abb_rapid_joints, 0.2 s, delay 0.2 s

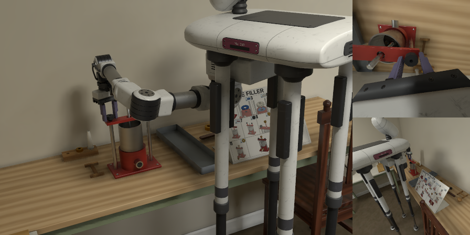R joints -92 97 78 108 80 99 164, 612 283 254, 0 0 -100, 3 100 0, 40. Torso joints 664. Base. Camera -789 1124 894, 70 -60 -38, -66 -75 -5
MoveAbsJ [-91.6,96.6,77.9,107.8,80.0,99.4,163.8], vmax, fine, tool0;
g_MoveTo 40.3;
Set_torso [663.8];
Set_base [0.0,0.0,0.0];

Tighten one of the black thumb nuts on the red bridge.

MoveAbsJ [-92.1,99.6,80.1,107.8,78.0,96.6,118.7], vmax, fine, tool0;
